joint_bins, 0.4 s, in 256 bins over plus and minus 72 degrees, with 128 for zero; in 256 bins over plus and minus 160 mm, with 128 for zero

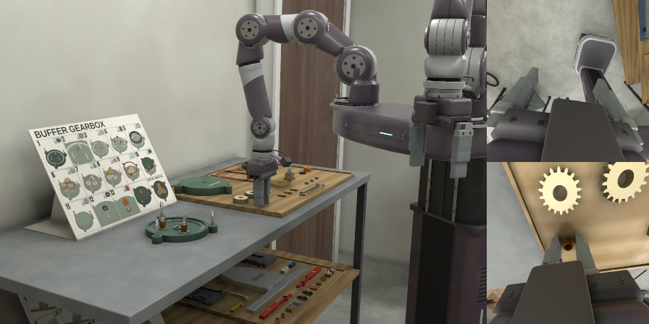R joints 42 52 27 114 0 -14 13, 252 -360 27, 0 0 -100, -81 -58 0, 26. L joints 39 -5 29 128 0 28 -39, 248 340 274, 0 0 -100, 0 -100 0, 94. Torso joints 867. Base. Camera 980 1118 483, -40 -89 -20, -91 41 1

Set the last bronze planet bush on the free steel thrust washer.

128 127 128 129 128 129 128 1 128 128 128 128 128 128 128 255 128 128 128 128
